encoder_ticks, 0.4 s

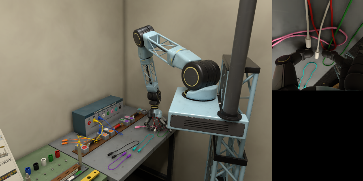R joints 40 69 -18 109 58 21 70, 344 -425 7, -9 12 -99, -99 -8 8, 23, tips 0 -24 158, 30 125 157, 0 22 160, -30 122 159. Torso joints 737. Base. Camera 78 1042 832, 26 -91 -32, -96 -28 1
2503,2830,1842,3294,2707,2287,2847,23,0,-24,158,30,125,157,0,22,160,-30,122,159,737,0,0,2048

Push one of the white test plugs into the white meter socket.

2501,2836,1828,3275,2698,2305,2857,24,0,-25,158,30,125,157,0,22,160,-30,125,156,737,0,0,2048
